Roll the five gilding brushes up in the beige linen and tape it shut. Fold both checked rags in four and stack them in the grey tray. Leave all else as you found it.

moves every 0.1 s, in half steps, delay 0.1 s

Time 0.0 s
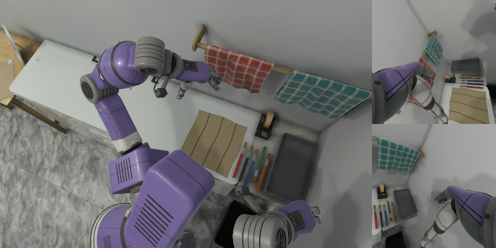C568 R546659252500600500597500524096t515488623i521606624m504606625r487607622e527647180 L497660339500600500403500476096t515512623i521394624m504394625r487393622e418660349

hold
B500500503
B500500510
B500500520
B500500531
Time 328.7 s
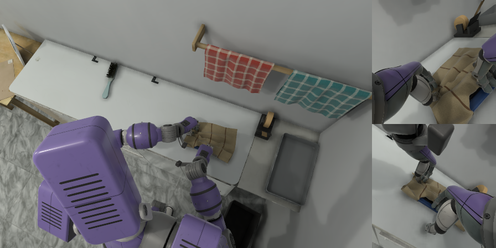C568 R496785319497600502541500591045t515517625i521577626m504576625r488578621e512752226 L487788353514599500437509423011t516464623i520437625m504439625r488443621e391730322

R490504504
R490504504m500502501
R492504501498498502500
R496504501
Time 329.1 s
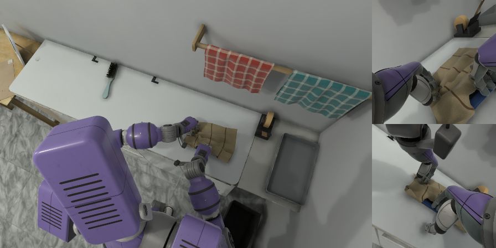C568 R495785320497600502541500591045t515517625i521577626m504577625r488578621e511753227 L487788353514599500437509423011t516464623i520437625m504439625r488443621e391730322

Rm501502501
hold
hold
hold
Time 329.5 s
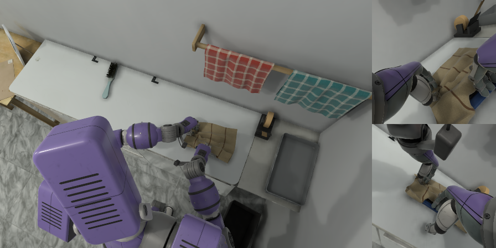C568 R495785320497600502541500591045t515517625i521577626m504577625r488578621e511753227 L487788353514599500437509423011t516464623i520437625m504439625r488443621e391730322

hold
hold
Rm500502501
hold
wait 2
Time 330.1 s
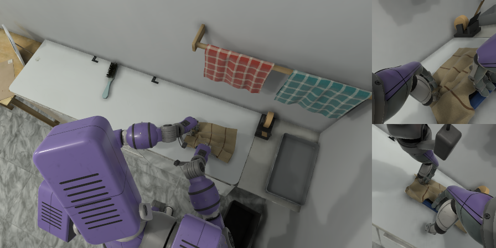C568 R495785320497600502541500591045t515517625i521577626m504577625r488578621e511753227 L487788353514599500437509423011t516464623i520437625m504439625r488443621e391730322

hold
hold
Rm499502501
Rm499502500
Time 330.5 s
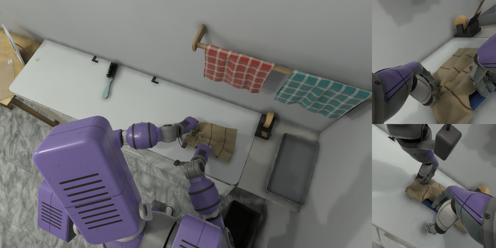C568 R494785320497600502541500591045t515517625i521577626m504577625r488578621e511753227 L487788353514599500437509423011t516464623i520437625m504439625r488443621e391730322

hold
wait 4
Rm501501501
R500504500
R496504501
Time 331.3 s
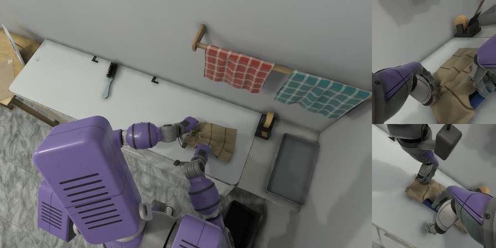C568 R494785320497600502541500591045t515517625i521577626m504577625r488578621e511753227 L487788353514599500437509423011t516464623i520437625m504439625r488443621e391730322

R494504503
R492506503m500501501
R492506503
R492504503
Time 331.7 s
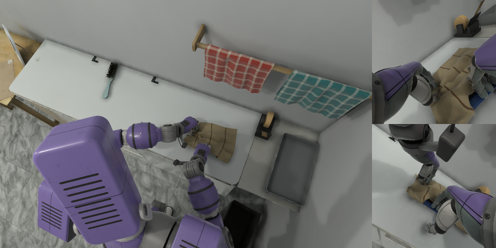C568 R494785320497600502541500591045t515517625i521577626m504577625r488578621e511753228 L487788353514599500437509423011t516464623i520437625m504439625r488443621e391730322

R492504503
R492506501
R492506501
R492504503
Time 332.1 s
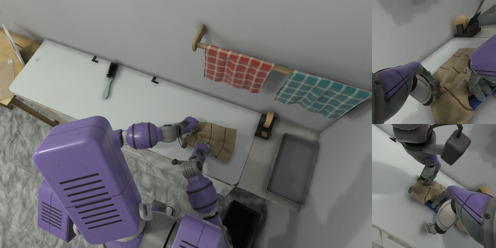C568 R492785321497600502541500591045t515517625i521577626m504577625r488578621e509753229 L487788353514599500437509423011t516464623i520437625m504439625r488443621e391730322

R492504501498500500500
R495506497
R497506494
R497504492
